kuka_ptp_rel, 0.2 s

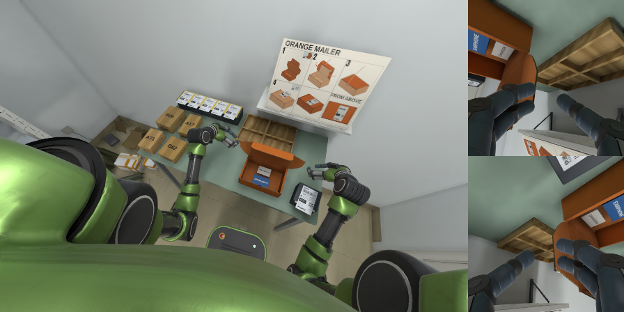R joints 17 -11 129 8 -63 -138, 510 -259 1015, 48 43 -77, -70 71 -4, 25, tips 0 -22 145, 12 20 146, -12 20 146. L joints 7 0 114 23 -59 -145, 577 146 1011, 32 -67 -67, 90 43 0, 24, tips 0 21 145, 12 -20 146, -12 -20 146. Torso joints 690. Base. Camera 98 18 1680, 49 14 -86, 27 -96 0

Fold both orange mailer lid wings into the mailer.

R: PTP_REL {A1 1.91, A2 1.79, A3 -3.81, A4 8.45, A5 1.17, A6 -4.68}
R: GRIP(25.6)
L: GRIP(24.4)
